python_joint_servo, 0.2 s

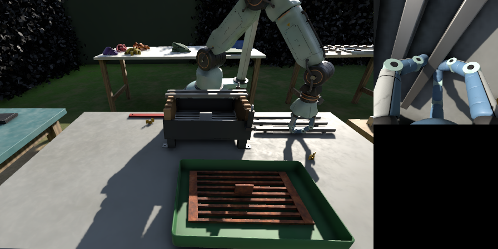R joints -35 31 102 -1 44 44, 352 292 15, -14 2 -99, 98 -15 -14, 12, tips 0 -21 145, 6 9 140, -6 9 140. Torso joints 163. Base. Camera 996 -228 451, -86 8 -50, 10 99 -2
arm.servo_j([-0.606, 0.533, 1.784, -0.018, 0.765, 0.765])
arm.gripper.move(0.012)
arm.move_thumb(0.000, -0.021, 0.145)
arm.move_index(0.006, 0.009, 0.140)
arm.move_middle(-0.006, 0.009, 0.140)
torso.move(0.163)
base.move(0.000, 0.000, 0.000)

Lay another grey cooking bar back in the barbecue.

arm.servo_j([-0.607, 0.519, 1.786, -0.018, 0.776, 0.766])
arm.gripper.move(0.000)
arm.move_thumb(0.000, 0.004, 0.131)
arm.move_index(-0.011, -0.006, 0.126)
arm.move_middle(0.011, -0.006, 0.126)
